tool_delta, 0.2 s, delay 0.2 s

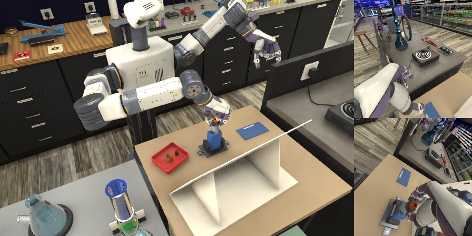R 121 597 685, -2 100 0, 96 2 27, 23, tips 14 28 124, 24 66 125, 6 66 124, -10 40 62, -21 39 56. L 340 453 862, 13 87 -48, -97 0 -26, 48, tips 16 -4 124, 15 -89 125, 6 -43 74, -10 -40 66, -21 -39 60. Base. Camera 743, -3 64 77, 100 4 0

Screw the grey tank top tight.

R502502500499501592485t503514496i499494498m500493498r500501496l500501497 L500500500500500500501t500500500i500500500m500500500r500500499l499500499 B500500500
